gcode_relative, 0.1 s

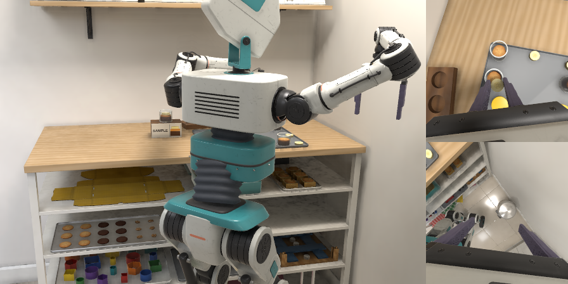R 340 -399 233, 0 0 -100, 0 -100 0, 128. L 662 241 84, 30 -14 -94, -40 -91 1, 36. Base. Camera -1274 -777 560, 81 53 -27, 55 -84 1

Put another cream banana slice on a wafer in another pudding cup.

T2 G91 G1 X0.0 Y0.0 Z0.0 A0.0 B0.0 C0.0 S33.2
